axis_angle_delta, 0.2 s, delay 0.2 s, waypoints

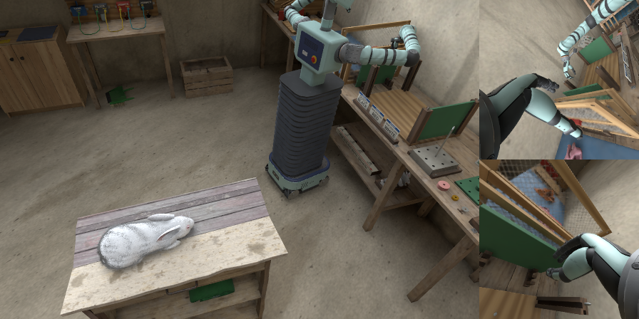R 537 -116 301, 7 -1 -100, 53 84 3, 22, tips 13 22 105, 18 57 106, 4 56 105. L 358 257 464, 17 -29 -94, -47 82 -34, 81, tips 13 10 103, 18 -89 104, 3 -89 105. Base. Camera -1283 -1410 1241, 32 63 -71, 89 -45 0

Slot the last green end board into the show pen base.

right position: 1.1 5.8 -0.4; rotation: -0.15 0.21 0.97 17.3; gripper: 2.2; thumb: 0.0 -0.1 0.0; index: 0.0 0.0 0.0; middle: 0.0 -0.1 0.0
left position: 0.0 0.0 0.0; rotation: -0.70 -0.10 0.71 0.4
base: 0.1 0.0 0.1
